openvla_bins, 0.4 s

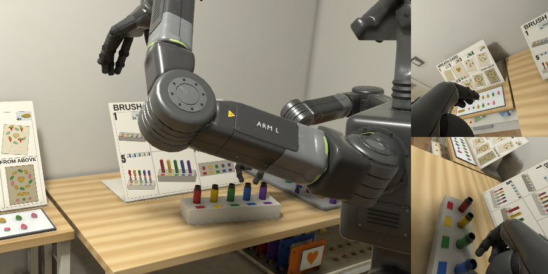R 122 118 1341, -12 96 25, -99 -14 7, 12, tips 15 28 124, 15 67 125, 7 44 70, -10 40 62, -22 41 55. L -143 -132 974, -8 97 25, 81 21 -55, 96, tips 15 12 123, 21 -106 124, 4 -106 125, -13 -107 122, -28 -104 102. Base. Camera 543, 8 -97 -25

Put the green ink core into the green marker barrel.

133 120 131 128 128 128 33 128 128 128 128 128 128 128 128 129 128 128 129 129 128 130 128 128 128 128 128 128 255 128 128 128 128 128 128 128 128 128 128 128 128 128 128 128 128 128 128
